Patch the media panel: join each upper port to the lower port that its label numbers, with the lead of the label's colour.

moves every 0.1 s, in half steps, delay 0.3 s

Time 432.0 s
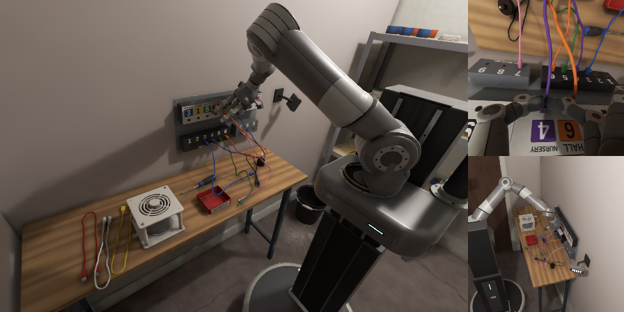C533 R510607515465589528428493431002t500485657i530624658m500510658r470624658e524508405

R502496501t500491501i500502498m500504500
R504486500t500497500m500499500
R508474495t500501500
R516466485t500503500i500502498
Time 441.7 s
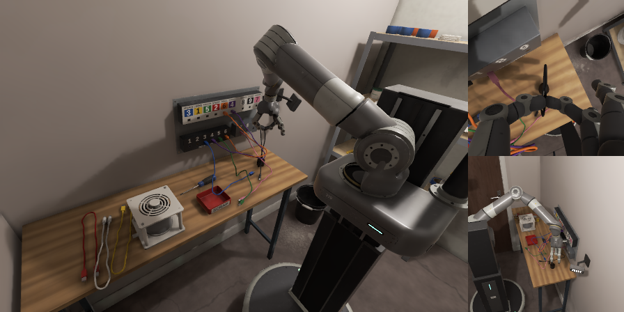C533 R551628526501599513600497510000t500488659i530594676m500507662r470596676e532518429

R504434500
R504434500
R503436497
R506436496
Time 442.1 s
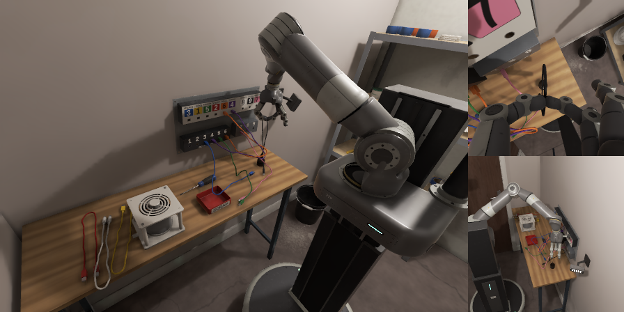C533 R552614525501599513600498510000t500488659i530594676m500507662r470595676e534511425

R505436498
R504436500
R504442500t500513492i500501500m500479486
R503452497t500515490m500476483
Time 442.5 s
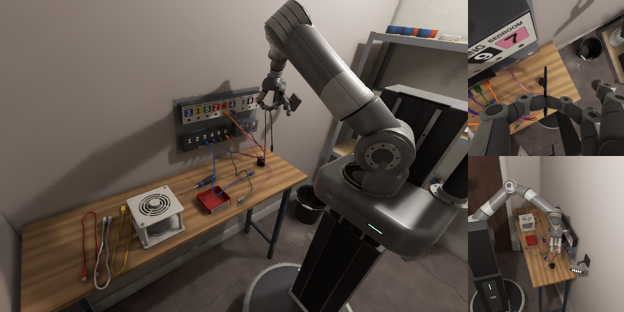C533 R553599525501599513599497510000t500488659i530594676m500507662r470595676e537504422

R503472499t500517489m500474480
Rt500519487m500471477
R500500500t500520485m500468474
Rt500521484m500467472
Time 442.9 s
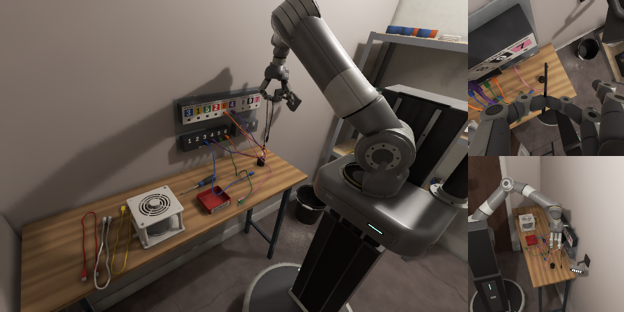C533 R554586524501599513600497510000t500488659i530595676m500507662r470595676e540499419

hold
hold
hold
hold
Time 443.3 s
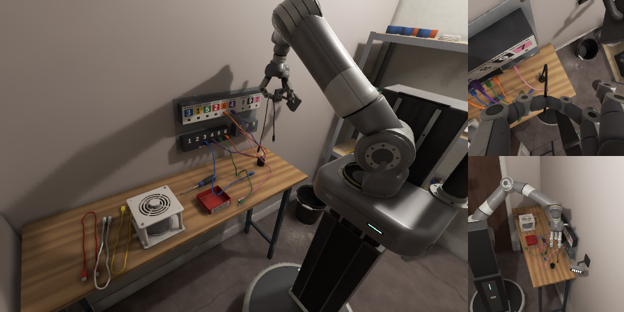C533 R554585524501599513600497510000t500488659i530595676m500507662r470595676e540499419

hold
hold
hold
hold
